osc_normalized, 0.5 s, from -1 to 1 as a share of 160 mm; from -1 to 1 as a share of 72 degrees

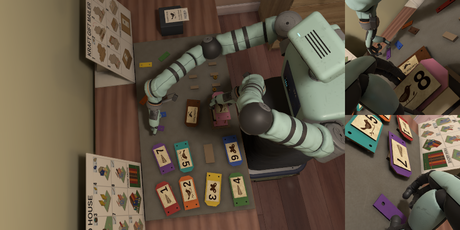R 642 11 31, 0 2 -100, 33 94 2, 19, tips 14 17 91, 14 61 92, 5 36 62. L 362 -29 96, 2 0 -100, -100 0 -2, 56, tips 13 -4 104, 18 -73 105, 4 -73 105. Base. Camera 561 431 1248, 1 -36 -93, -99 11 -5

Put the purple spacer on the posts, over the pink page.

[0.001, 0.000, -0.087, 0.000, 0.000, 0.000, 0.50, 0.000, 0.000, 0.000, 0.000, 0.000, 0.000, 0.000, 0.000, 0.000, 0.014, 0.001, -0.063, -0.012, 0.001, -0.012, -0.02, 0.000, 0.000, 0.000, 0.000, 0.000, 0.000, 0.000, 0.000, 0.000, 0.000, 0.000, 0.000]
